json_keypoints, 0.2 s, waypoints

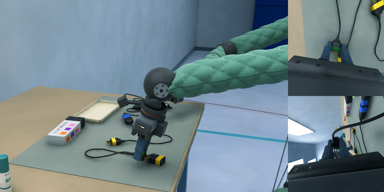R 708 635 118, 52 85 0, 0 0 -100, 19. L 648 969 40, 25 -2 -97, -6 -100 0, 27. Camera 370 1745 458, 31 -90 -29, -94 -33 2
{"right": {"points": [645.2, 532.5, 118.5, 707.6, 635.0, 137.7, 707.6, 635.0, 98.8]}, "left": {"points": [617.5, 971.3, 155.6, 646.5, 945.7, 39.6, 649.2, 992.6, 39.5]}}

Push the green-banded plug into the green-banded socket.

{"right": {"points": [653.6, 535.8, 118.3, 716.1, 638.2, 128.0, 716.1, 638.2, 108.0]}, "left": {"points": [620.0, 951.3, 188.3, 651.7, 943.4, 72.4, 649.9, 963.6, 72.3]}}
